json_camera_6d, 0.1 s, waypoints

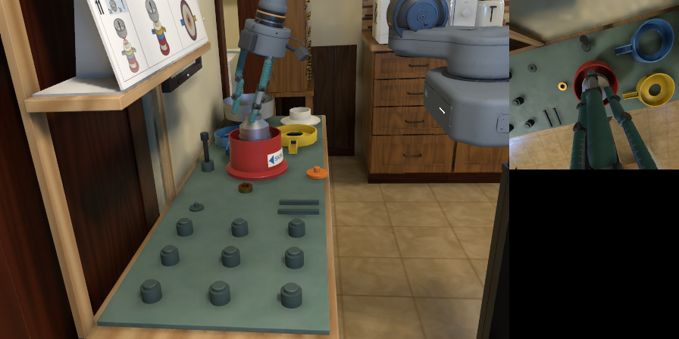R -15 -135 1073, -23 89 40, -37 -46 81, 45. Camera 434, -6 -92 -38
{"arm": {"position": [-0.015, -0.135, 1.073], "rotation": [-0.903, -0.038, -0.429, -0.365, -0.458, 0.811], "gripper": 0.045}}

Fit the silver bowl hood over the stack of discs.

{"arm": {"position": [-0.015, -0.136, 1.073], "rotation": [-0.902, -0.040, -0.430, -0.364, -0.464, 0.808], "gripper": 0.059}}
